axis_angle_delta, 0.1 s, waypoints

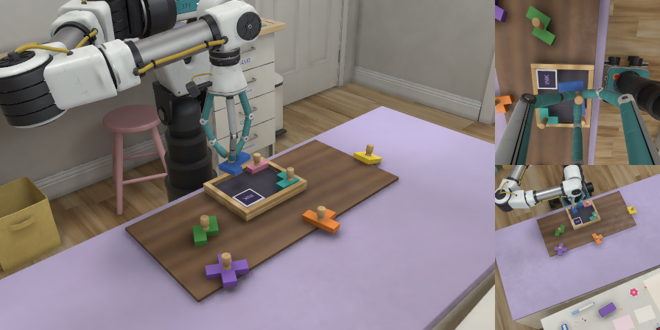R 368 -100 103, 0 0 -100, -89 45 0, 11, tips 0 -10 199, 12 7 199, -10 6 199. Camera 1094 -602 590, -69 52 -51, 62 79 -4

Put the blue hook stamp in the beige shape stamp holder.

position: -1.0 -1.4 -1.6; rotation: 0.00 0.07 -1.00 7.4; gripper: 0.0; thumb: 0.0 1.2 -0.4; index: -1.7 -1.1 -0.7; middle: 1.7 -0.9 -0.7
